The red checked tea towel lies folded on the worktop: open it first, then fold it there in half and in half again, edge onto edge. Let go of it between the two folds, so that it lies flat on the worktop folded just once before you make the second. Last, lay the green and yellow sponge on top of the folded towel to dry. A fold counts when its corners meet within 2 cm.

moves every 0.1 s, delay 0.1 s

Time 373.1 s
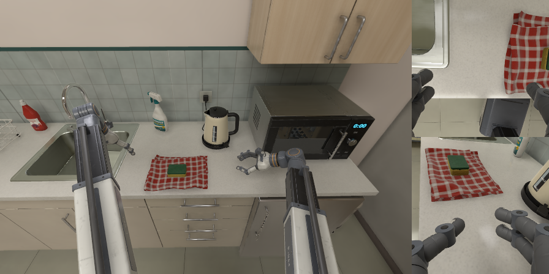C539 R541664400420549535528478594037t500472645i512526647m488527646e583631355 L401648399508598518600492501114t500566645i512435646m488435646e408593366

done
